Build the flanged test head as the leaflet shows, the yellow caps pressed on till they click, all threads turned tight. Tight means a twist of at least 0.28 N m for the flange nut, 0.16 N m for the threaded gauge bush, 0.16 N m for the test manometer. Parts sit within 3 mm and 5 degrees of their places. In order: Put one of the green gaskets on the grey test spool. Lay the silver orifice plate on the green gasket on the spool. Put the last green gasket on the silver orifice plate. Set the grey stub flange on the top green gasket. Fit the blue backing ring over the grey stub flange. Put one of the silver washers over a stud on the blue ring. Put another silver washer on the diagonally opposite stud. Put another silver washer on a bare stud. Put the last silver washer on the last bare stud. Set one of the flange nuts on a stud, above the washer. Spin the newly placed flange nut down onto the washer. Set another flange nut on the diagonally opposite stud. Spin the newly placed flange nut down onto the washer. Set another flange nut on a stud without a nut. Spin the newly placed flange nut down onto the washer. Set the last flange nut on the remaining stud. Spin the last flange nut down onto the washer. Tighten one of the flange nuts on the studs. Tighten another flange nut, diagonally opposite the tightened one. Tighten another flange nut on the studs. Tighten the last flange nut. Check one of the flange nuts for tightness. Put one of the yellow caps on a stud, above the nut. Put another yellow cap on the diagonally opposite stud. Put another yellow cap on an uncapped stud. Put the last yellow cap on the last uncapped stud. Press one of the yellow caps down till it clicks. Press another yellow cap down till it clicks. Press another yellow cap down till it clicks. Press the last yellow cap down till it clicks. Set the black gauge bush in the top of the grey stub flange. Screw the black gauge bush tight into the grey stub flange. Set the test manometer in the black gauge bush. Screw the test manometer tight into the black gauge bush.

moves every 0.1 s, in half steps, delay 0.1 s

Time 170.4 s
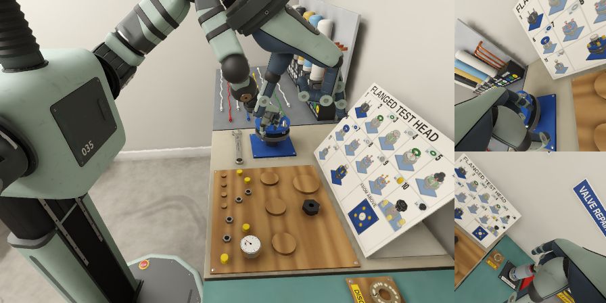C536 R519536321499600500599501488061t513489603i513589604m505537562r491534556e443487282 L524608417502600502428503431025t513487604i513435605m505463562r492467556e480505423

L441530410497502501500t500501500i500501500
L442532412500502500500t500496500i500506500m500500499r500499498
L444534413500504500500t500499500i499501500m499500500r500499499
L445534411t500498500i500502500m499500500
L443534410499502502500t500499500i500499500m500500501
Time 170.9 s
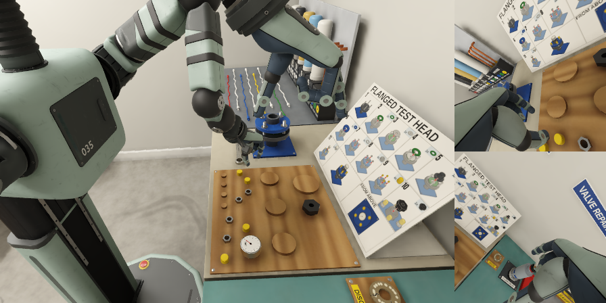C536 R519536320499600500599501488061t513489603i513589604m505537562r491534556e443487282 L509617393502600501426502433021t513485604i513438605m505464562r492466555e484511398

L442536412499502502500e499544418
L445536416499504502500e493546422
L447536418
L452532425498502499500
L463526442498502499500
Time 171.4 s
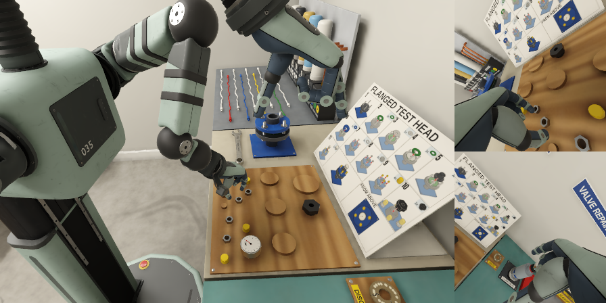C536 R519536320499600500599501488061t513489603i513589604m505537562r491534556e443487282 L495627370501600500425501434021t513484604i513437605m505464563r492466555e480522376

L474518464e495528474
L487508484e504520495
L495502496
hold
hold
